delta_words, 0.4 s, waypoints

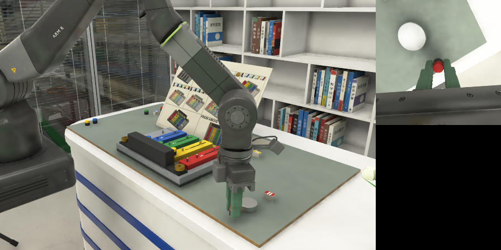R 97 425 629, 0 100 0, 20 0 -98, 18. Base. Camera 465, 0 34 94, 100 1 0

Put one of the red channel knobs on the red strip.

R left 33 up 44 away 69 close 18 B500500500
